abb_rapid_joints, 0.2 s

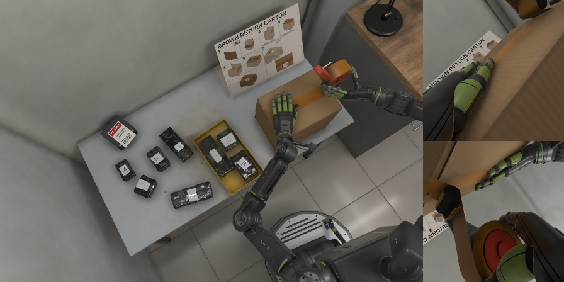R joints 117 57 -125 96 -134 -11 130, 648 -214 370, 99 13 8, -10 95 -29, 96, tips 16 -2 125, 21 113 119, 4 114 121, -12 111 120, -28 108 100. L joints 58 19 -58 90 22 -54 39, 628 -14 177, 40 -19 -90, -81 38 -44, 30, tips 55 -104 74, 27 -143 97, 4 -153 102, -18 -144 97, -40 -123 85. Torso joints 374. Base. Camera 271 380 1482, 29 -5 -96, -38 -92 -6
T_ROB_R: MoveAbsJ [117.4,56.6,-124.6,96.2,-133.7,-10.7,129.7], vmax, fine, tool0;
T_ROB_R: g_MoveTo 96.0;
T_ROB_R: Set_thumb [15.5,-2.5,125.2];
T_ROB_R: Set_index [21.3,112.6,119.3];
T_ROB_R: Set_middle [4.1,113.6,121.5];
T_ROB_R: Set_ring [-12.2,111.0,120.1];
T_ROB_R: Set_little [-28.4,108.0,99.9];
T_ROB_L: MoveAbsJ [57.7,19.0,-58.0,90.2,22.2,-54.1,38.6], vmax, fine, tool0;
T_ROB_L: g_MoveTo 29.6;
T_ROB_L: Set_thumb [55.4,-103.8,74.1];
T_ROB_L: Set_index [26.6,-143.5,96.8];
T_ROB_L: Set_middle [4.2,-153.4,101.7];
T_ROB_L: Set_ring [-17.8,-144.4,97.3];
T_ROB_L: Set_little [-40.0,-122.6,84.8];
Set_torso [374.4];
Set_base [0.0,0.0,0.0];

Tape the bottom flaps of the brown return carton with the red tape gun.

T_ROB_R: MoveAbsJ [117.4,56.6,-124.6,96.0,-133.7,-10.9,129.8], vmax, fine, tool0;
T_ROB_R: g_MoveTo 85.9;
T_ROB_R: Set_thumb [10.3,25.8,126.3];
T_ROB_R: Set_index [21.0,100.9,123.2];
T_ROB_R: Set_middle [3.9,99.7,123.5];
T_ROB_R: Set_ring [-11.2,103.4,122.4];
T_ROB_R: Set_little [-28.3,108.1,100.0];
T_ROB_L: MoveAbsJ [58.2,18.5,-58.6,88.8,24.3,-55.3,37.6], vmax, fine, tool0;
T_ROB_L: g_MoveTo 14.6;
T_ROB_L: Set_thumb [55.1,-103.9,74.2];
T_ROB_L: Set_index [26.8,-139.5,101.0];
T_ROB_L: Set_middle [5.2,-147.6,107.8];
T_ROB_L: Set_ring [-16.8,-139.4,102.2];
T_ROB_L: Set_little [-39.9,-122.6,84.8];
Set_base [-0.1,0.1,0.0];
